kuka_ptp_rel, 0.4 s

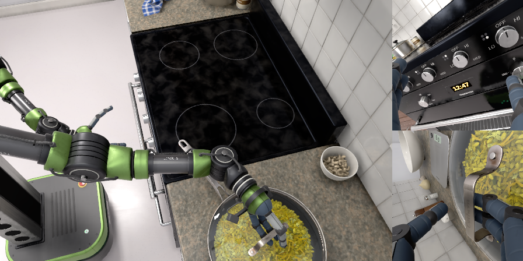R joints 12 52 35 -98 -56 -83, 808 -569 1060, 30 -76 -58, -22 53 -82, 25, tips 0 -22 145, 12 21 147, -12 21 147. L joints -57 -20 100 -58 -38 132, 437 13 872, 97 22 -8, 13 -78 -61, 126, tips 0 75 145, 12 -73 147, -12 -74 146. Torso joints 650. Camera 549 -731 1901, 15 53 -84, 97 -26 1

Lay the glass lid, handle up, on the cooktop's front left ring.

R: GRIP(10.1)
R: SET_thumb({thumb_x 0.0, thumb_y 6.2, thumb_z 0.0})
R: SET_index({index_x 0.0, index_y -5.9, index_z 0.0})
R: SET_middle({middle_x 0.0, middle_y -6.0, middle_z 0.0})
